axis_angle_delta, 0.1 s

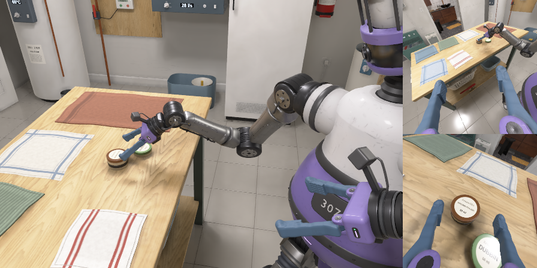R 453 -618 69, 72 -40 -57, -48 -87 0, 100. L 409 68 329, 25 -86 -45, -94 -32 9, 100. Camera 770 301 730, -48 -69 -55, -82 57 0

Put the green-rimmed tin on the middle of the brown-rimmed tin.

right position: -4.3 -0.1 0.5; rotation: 0.11 0.16 -0.98 2.8; gripper: 10.0
left position: 0.0 0.0 0.0
